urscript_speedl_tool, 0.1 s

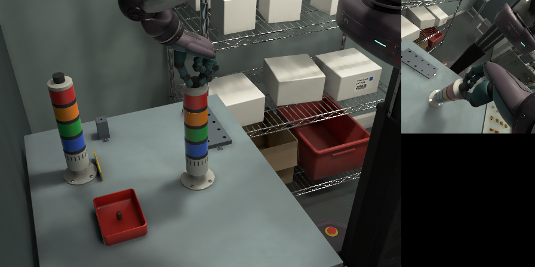R -21 535 901, 0 100 0, 91 0 41, 14, tips 12 32 123, 24 64 125, 5 58 123, -10 43 56, -22 42 51. Base. Camera 833, -1 60 80, 100 2 0

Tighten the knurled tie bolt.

speedl(in_tool([0.000, 0.000, 0.000, 0.00, 0.00, 0.00]), a=5)
rq_move(255)
set_thumb([-0.089, -0.155, 0.070])
set_index([0.016, 0.081, 0.027])
set_middle([0.008, 0.056, 0.029])
set_ring([0.000, 0.000, 0.000])
set_little([0.000, 0.000, 0.000])
set_base([0.000, 0.000, 0.00])
